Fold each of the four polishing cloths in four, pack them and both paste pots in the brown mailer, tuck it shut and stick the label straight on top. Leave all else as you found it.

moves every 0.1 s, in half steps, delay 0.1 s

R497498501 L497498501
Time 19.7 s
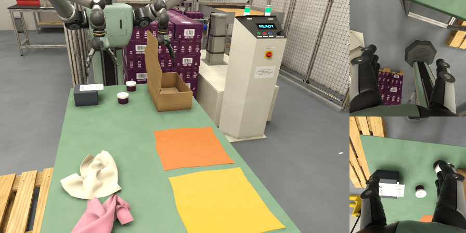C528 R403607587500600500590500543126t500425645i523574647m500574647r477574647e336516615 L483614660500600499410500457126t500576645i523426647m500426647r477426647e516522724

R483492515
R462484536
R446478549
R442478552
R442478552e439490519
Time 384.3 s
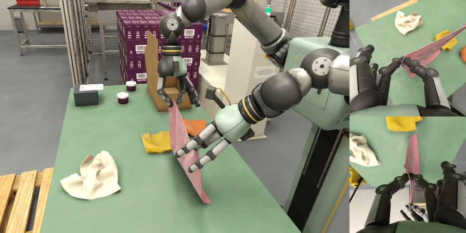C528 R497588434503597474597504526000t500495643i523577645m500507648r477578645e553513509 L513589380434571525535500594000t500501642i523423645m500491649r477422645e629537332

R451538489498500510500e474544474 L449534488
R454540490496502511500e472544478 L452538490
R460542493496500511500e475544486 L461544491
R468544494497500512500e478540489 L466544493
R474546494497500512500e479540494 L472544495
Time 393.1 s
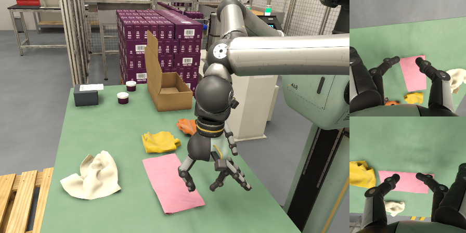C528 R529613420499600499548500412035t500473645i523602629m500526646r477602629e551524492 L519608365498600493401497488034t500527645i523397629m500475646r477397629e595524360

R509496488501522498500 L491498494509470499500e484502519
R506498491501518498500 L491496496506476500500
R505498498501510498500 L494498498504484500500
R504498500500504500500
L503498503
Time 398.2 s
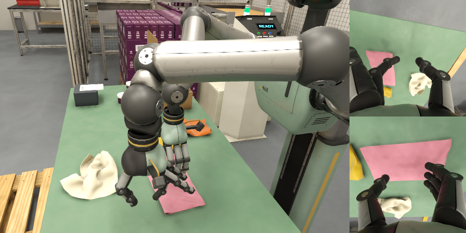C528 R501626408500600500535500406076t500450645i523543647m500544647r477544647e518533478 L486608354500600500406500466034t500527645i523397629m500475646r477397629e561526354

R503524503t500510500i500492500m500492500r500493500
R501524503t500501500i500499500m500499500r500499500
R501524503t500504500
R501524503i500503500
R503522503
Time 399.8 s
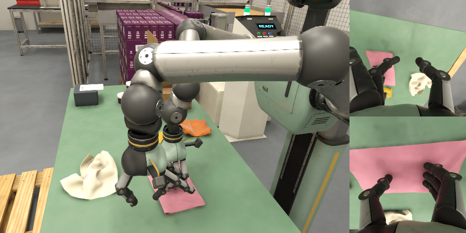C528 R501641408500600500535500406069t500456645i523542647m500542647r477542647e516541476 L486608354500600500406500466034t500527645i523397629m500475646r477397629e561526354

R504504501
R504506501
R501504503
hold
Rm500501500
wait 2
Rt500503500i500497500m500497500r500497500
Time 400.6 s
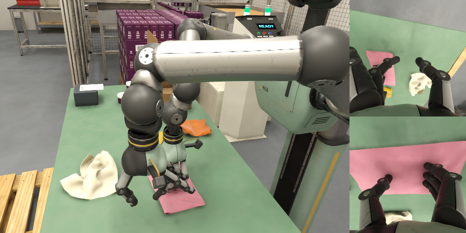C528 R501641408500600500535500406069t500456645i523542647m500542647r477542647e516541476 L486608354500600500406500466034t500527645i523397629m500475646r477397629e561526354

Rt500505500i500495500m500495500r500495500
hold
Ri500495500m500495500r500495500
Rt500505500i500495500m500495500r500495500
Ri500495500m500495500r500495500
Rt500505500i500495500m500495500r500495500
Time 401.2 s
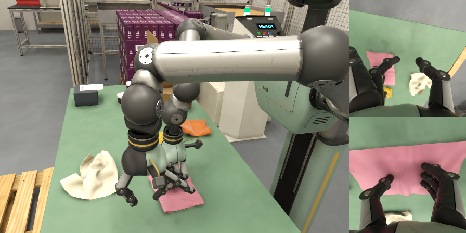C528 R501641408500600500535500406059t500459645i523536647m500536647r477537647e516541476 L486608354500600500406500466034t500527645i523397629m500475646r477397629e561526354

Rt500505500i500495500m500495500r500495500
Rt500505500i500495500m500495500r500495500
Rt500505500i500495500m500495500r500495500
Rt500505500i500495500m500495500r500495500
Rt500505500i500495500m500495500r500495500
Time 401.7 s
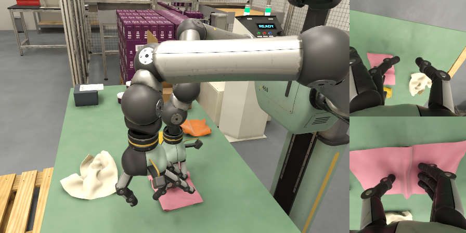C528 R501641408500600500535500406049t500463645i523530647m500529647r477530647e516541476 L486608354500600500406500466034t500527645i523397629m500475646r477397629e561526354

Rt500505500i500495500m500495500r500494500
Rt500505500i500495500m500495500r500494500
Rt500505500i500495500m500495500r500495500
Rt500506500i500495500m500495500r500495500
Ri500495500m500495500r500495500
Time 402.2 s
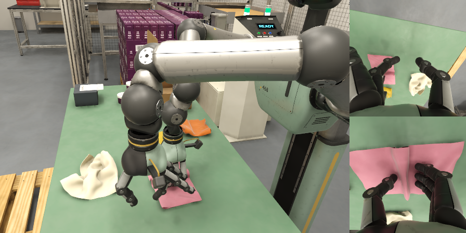C528 R501641408500600500535500406036t500468645i523523647m500522647r477522647e516541476 L486608354500600500406500466034t500527645i523397629m500475646r477397629e561526354

Rt500506500i500495500m500495500r500495500
Rt500506500i500495500m500495500r500495500
Rt500506500i500495500m500495500r500495500
Rt500506500i500495500m500495500r500495500
Rt500506500i500495500m500495500r500495500
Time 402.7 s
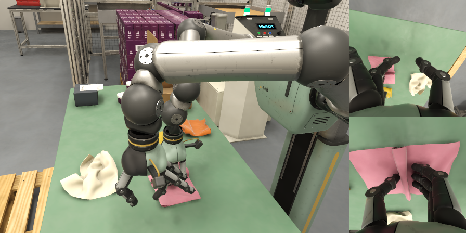C528 R501641408500600500535500406024t500474645i523516647m500515647r477516647e516541476 L486608354500600500406500466034t500527645i523397629m500475646r477397629e561526354

Rt500505500i500495500m500495500r500495500
Rt500505500i500495500m500495500r500495500
Rt500505500i500495500m500495500r500494500
Rt500505500i500495500m500495500r500494500
Rt500505500i500495500m500494500r500494500
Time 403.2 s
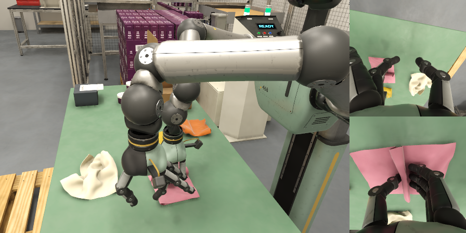C528 R501641408500600500535500406010t500480645i523509647m500508647r477508647e516541476 L486608354500600500406500466034t500527645i523397629m500475646r477397629e561526354

Rt500505500i500494500m500494500r500494500
Rt500506500i500494500m500494500r500494500
Rt500506500i500494500m500494500
Rt500506499m500495499
Rt500506497i500496498m500495497r500496498
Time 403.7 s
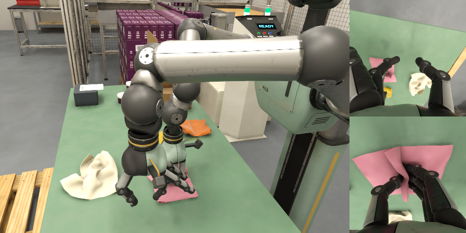C528 R501641408500600500535500406002t500484646i523502647m500504648r477501647e516541476 L486608354500600500406500466034t500527645i523397629m500475646r477397629e561526354

Rt500517492i500491495m500489494r500491495
Rt500526486i500487493m500483492r500487493
Rt500529484i500487493m500481491r500487493
Ri500491495
hold
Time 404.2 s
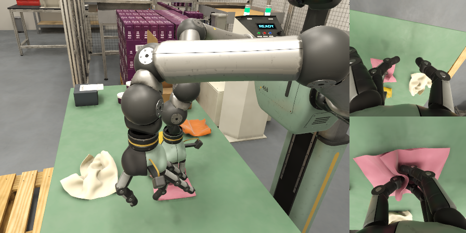C528 R501641408500600500535500406001t500486645i523492642m500505648r477494643e516541476 L486608354500600500406500466034t500527645i523397629m500475646r477397629e561526354

hold
hold
Ri500497498r500495497
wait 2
R504498501
R504490501
R501476503
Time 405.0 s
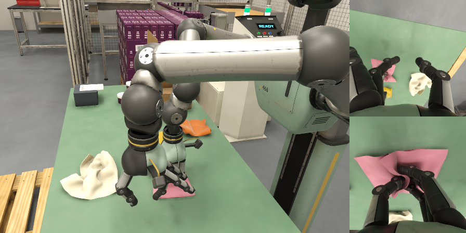C528 R501641408500600500535500406000t500489644i523490641m500507648r477490641e516541476 L486608354500600500406500466034t500527645i523397629m500475646r477397629e561526354

R501466503t500522487
R503462503
R502464505m500475488
R501470503
R501478503
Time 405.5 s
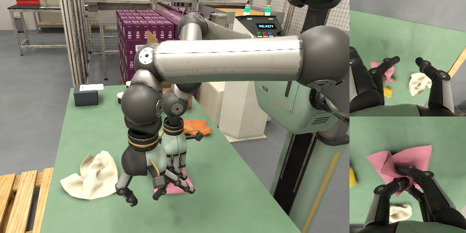C528 R501633408500600500535500406000t500495642i523489640m500510650r477488640e517537477 L486608354500600500406500466034t500527645i523397629m500475646r477397629e561526354

R501488503
hold
hold
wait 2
R501496503
R501486503
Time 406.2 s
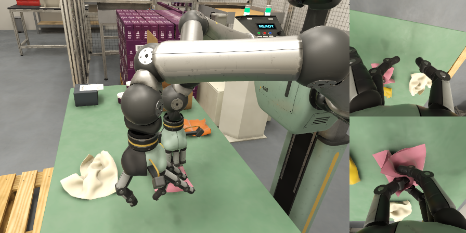C528 R501630408500600500535500406000t500495642i523489640m500510650r477487640e517535477 L486608354500600500406500466034t500527645i523397629m500475646r477397629e561526354

R501474503
R501460503
R501450503
R501444503e519468497
R503444503
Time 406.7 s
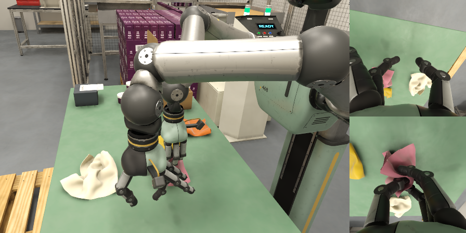C528 R501622408500600500535500406000t500495642i523489640m500510650r477487640e519531478 L486608354500600500406500466034t500527645i523397629m500475646r477397629e561526354

R501444503
R498446506500502500500e520468497
R494446509i500499500e527462498
R496448511500504500500e522468498
R496458511
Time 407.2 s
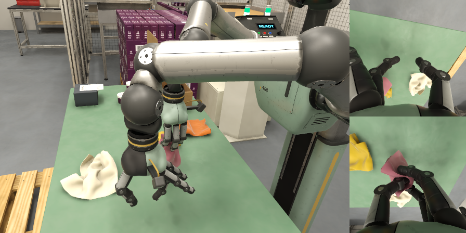C528 R500606408500600499534500406000t500495642i523489640m500510650r477487640e526519480 L486608354500600500406500466034t500527645i523397629m500475646r477397629e561526354

R494470509
R498484506
hold
hold
hold
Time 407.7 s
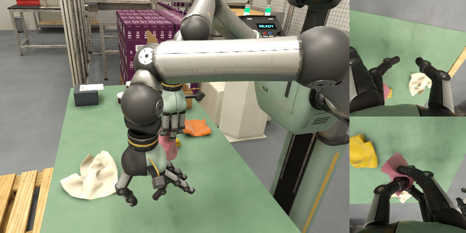C528 R499601409500600499533499405000t500495642i523489640m500510650r477487640e527517480 L486608354500600500406500466034t500527645i523397629m500475646r477397629e561526354

Ri500507501r500507501
Ri500508502r500508502
Ri500509502r500509502
Ri500511503r500510503
Ri500511503r500511503
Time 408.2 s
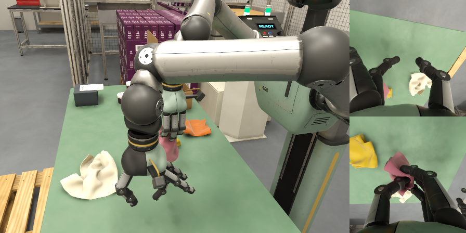C528 R499601409500600499533499405000t500496641i523495642m500510650r477494641e527517480 L486608354500600500406500466034t500527645i523397629m500475646r477397629e561526354

Ri500512504r500511504
Ri500512503r500512503
Ri500508502r500510503
hold
hold
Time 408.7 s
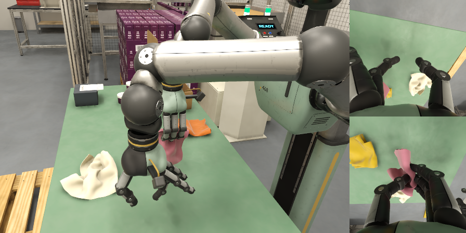C528 R499601409500600499533500405000t500496641i523512646m500511650r477511646e527517480 L486608354500600500406500466034t500527645i523397629m500475646r477397629e561526354

hold
hold
hold
hold
hold
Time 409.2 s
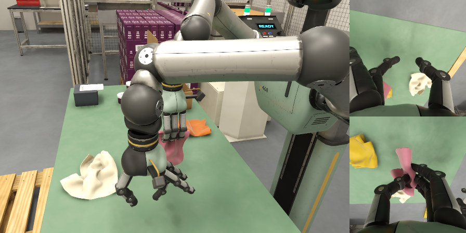C528 R499601409500600499533500405000t500496641i523512646m500511650r477513647e527517480 L486608354500600500406500466034t500527645i523397629m500475646r477397629e561526354

hold
hold
hold
hold
hold
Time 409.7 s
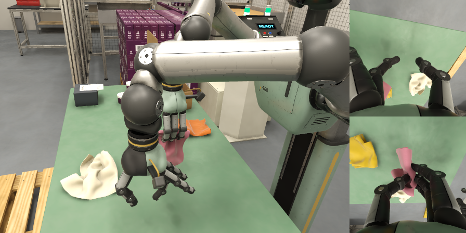C528 R499601409500600499533500405000t500496641i523512646m500511650r477513647e527517480 L486608354500600500406500466034t500527645i523397629m500475646r477397629e561526354

hold
hold
hold
hold
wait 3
R488496514
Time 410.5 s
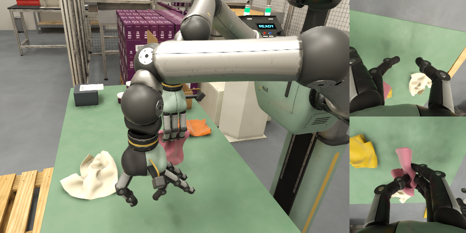C528 R499601409500600499533500405000t500496641i523512646m500511650r477513647e527517480 L486608354500600500406500466034t500527645i523397629m500475646r477397629e561526354

R471496529502502501500
R454496544
R444496555502502501500
R439494560502502501500
R441496560502502501500
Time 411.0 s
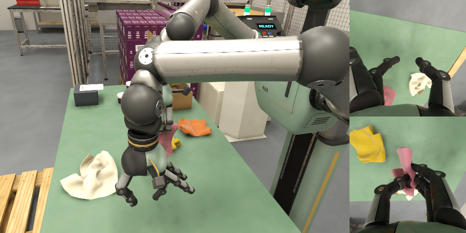C528 R486600421500600501531501405000t500496641i523512646m500511650r477513647e524517486 L486608354500600500406500466034t500527645i523397629m500475646r477397629e561526354

R442496563504502501500
R445498566504502501500
R447498567e493498523
R451500569502502501500
R452500571504502501500
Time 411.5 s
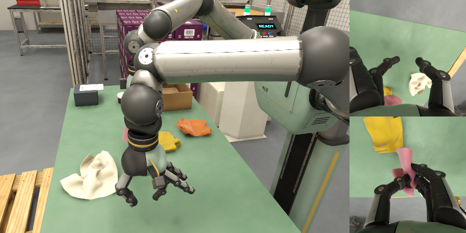C528 R471599438499600503530503405000t500496641i523512646m500511650r477513647e521517493 L486608354500600500406500466034t500527645i523397629m500475646r477397629e561526354

R453502574504502501500
R454504572504502501500
R456506573504502501500
R458508574504502501500
R459510574503502503500
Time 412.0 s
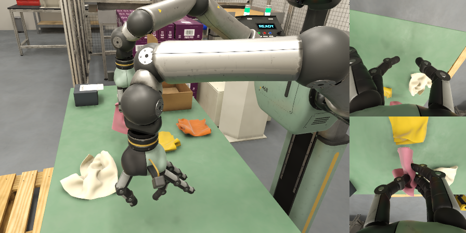C528 R459601456499600506528506404000t500496641i523513646m500511650r477513647e519518499 L486608354500600500406500466034t500527645i523397629m500475646r477397629e561526354

R462510573503502503500
R463510576504502501500
R465512576504502501500e491510512
R469514578506502502500e489516517
R472514579e482522523
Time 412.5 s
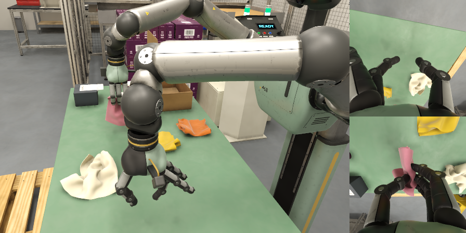C528 R448605478498600510526510404000t500496641i523513646m500511650r477513647e516521508 L486608354500600500406500466034t500527645i523397629m500475646r477397629e561526354

R475516578506500502500e484522524
R477520579506500502500
R478522577506500502500
R479526580506502502500
R482526572506500502500e482534523
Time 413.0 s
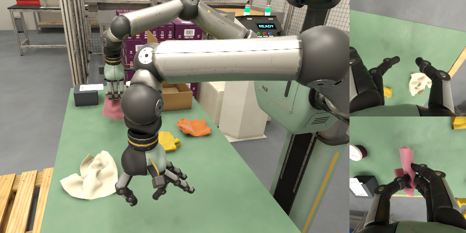C528 R441610497497599513526514404000t500496641i523513646m500511650r477513647e513524515 L486608354500600500406500466034t500527645i523397629m500475646r477397629e561526354

R486522561506500502500
R492516542
R500512511504500501500
R508514486506500502500
R512518464506500502500
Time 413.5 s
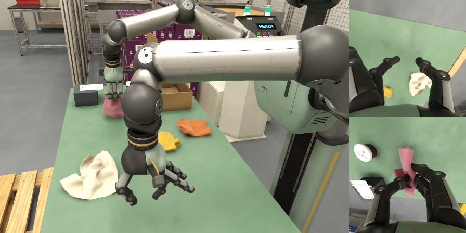C528 R438616508495598517525518405000t500497641i523513646m500511650r477513647e511529521 L486608355500600500406500466034t500527645i523397629m500475646r477397629e561526354

R514524454506500502500
R516526450508500501500
R517526451510500502500
R518524449509500504500
R517524451511500504500
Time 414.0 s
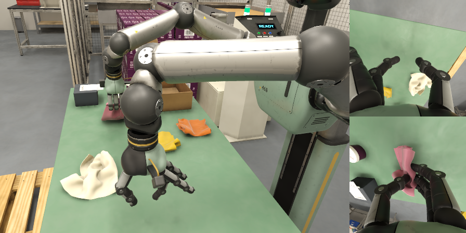C528 R441623495494597525525526407000t500497641i523513646m500511650r477513647e510532513 L486608354500600500406500466034t500527645i523397629m500475646r477397629e561526354

R517524453512500503500
R517528451512500503500
R517530451514500503500
R517530453514500503500
R516532455513500505500
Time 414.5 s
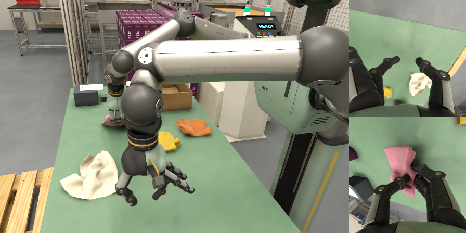C528 R445630482491593536524537410000t500497641i523513646m500511650r477513647e509538498 L486608354500600500406500466034t500527645i523397629m500475646r477397629e561526354

R514530460513500505500
R513526467512500503500
R512518477508498501500
R506510490
hold
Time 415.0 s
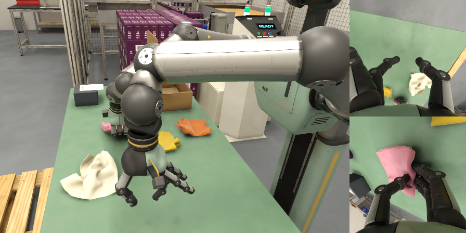C528 R447637473488588545523547415000t500497641i523513646m500511650r477513647e511547483 L486608354500600500406500466034t500527645i523397629m500475646r477397629e561526354

hold
hold
hold
Rt500494503i500499500m500492494r500498500
Rt500483505i500502500m500505495r500502499
Rt500477505i500506500m500510495r500506499
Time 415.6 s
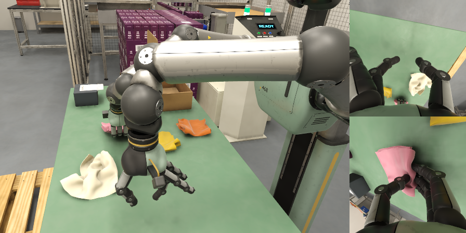C528 R447637473488588545523547415000t500496641i523512646m500511650r477513647e511547482 L486608354500600500406500466034t500527645i523397629m500475646r477397629e561526354

Rt500473504i500509500m500515495r500509500
Rt500484501i500511500m500514500r500511500
Rt500493499i500509500m500508501r500509500
Rt500500499m500503502
hold
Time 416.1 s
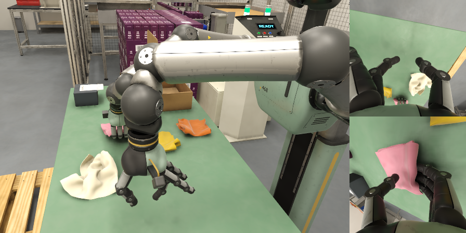C528 R447637473488588545523547415037t500471645i523524646m500526645r477524646e511547482 L486608354500600500406500466034t500527645i523397629m500475646r477397629e561526354

hold
R504498501t500501500
R504498500497502501500
R507498494496502500500
R506498491493500497500
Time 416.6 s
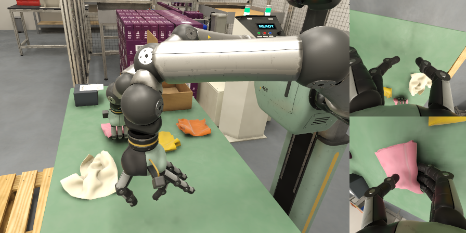C528 R447637472488589544522546414036t500472645i523526646m500526646r477526646e511547482 L486608354500600500406500466034t500527645i523397629m500475646r477397629e561526354

R508500486491500496500
R507500481488500497500
R509500478484500496500
R511498472483500495500
R512498470483500495500
